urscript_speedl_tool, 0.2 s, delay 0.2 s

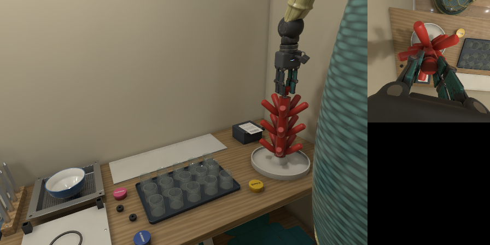R 378 317 925, 0 100 0, -98 0 -21, 32. Camera 673, -4 42 91, 100 9 0

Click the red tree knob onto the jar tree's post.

speedl(in_tool([0.000, 0.000, 0.000, 0.00, 0.00, 0.00]), a=5)
rq_move(203)
